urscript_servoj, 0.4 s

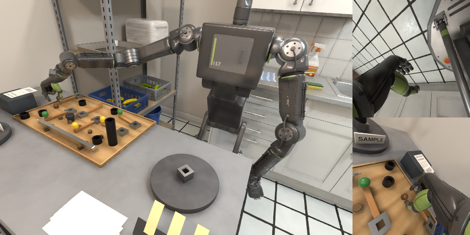R joints 32 60 -10 53 30 -64 41, 458 -733 906, 1 -2 -100, 45 -89 2, 20, tips 15 22 124, 15 72 126, 6 44 74, -9 40 65, -22 39 59. L joints 22 21 -119 43 68 -42 67, 44 282 462, -87 5 -49, -47 -40 79, 50, tips 15 -14 125, 21 -79 126, 4 -80 125, -12 -80 122, -28 -82 109. Torso joints 458. Base. Camera 904 159 1327, -77 -37 -51, -47 88 7
servoj([0.5605, 1.0529, -0.1713, 0.9317, 0.5289, -1.1115, 0.7221]) # right
rq_move(201) # right
set_thumb([0.015, 0.022, 0.124]) # right
set_index([0.015, 0.072, 0.126]) # right
set_middle([0.006, 0.044, 0.074]) # right
set_ring([-0.009, 0.040, 0.065]) # right
set_little([-0.022, 0.039, 0.059]) # right
servoj([0.3761, 0.3638, -2.0683, 0.7441, 1.1891, -0.7391, 1.1765]) # left
rq_move(122) # left
set_thumb([0.015, -0.014, 0.125]) # left
set_index([0.021, -0.079, 0.126]) # left
set_middle([0.004, -0.080, 0.125]) # left
set_ring([-0.012, -0.080, 0.122]) # left
set_little([-0.028, -0.082, 0.109]) # left
set_torso([0.458])
set_base([0.000, 0.000, 0.0000])

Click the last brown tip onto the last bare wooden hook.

servoj([0.5455, 1.0208, -0.1765, 0.8809, 0.5104, -1.0482, 0.7270]) # right
rq_move(214) # right
set_thumb([0.016, 0.027, 0.124]) # right
set_index([0.015, 0.066, 0.125]) # right
set_little([-0.021, 0.039, 0.059]) # right
rq_move(123) # left
set_thumb([0.015, -0.014, 0.124]) # left
set_middle([0.004, -0.079, 0.125]) # left
set_ring([-0.012, -0.079, 0.122]) # left
